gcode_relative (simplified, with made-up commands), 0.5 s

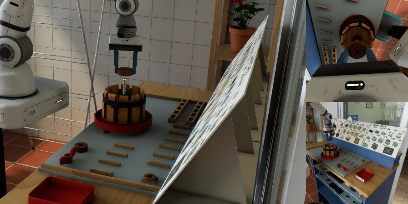R 447 128 229, 1 0 -100, -92 -40 -1, 51. Base. Camera 1110 -1098 604, -39 86 -33, 90 43 6

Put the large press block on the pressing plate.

G91 G1 X0.3 Y-0.3 Z-5.1 A0.0 B0.0 C0.0 S40.5
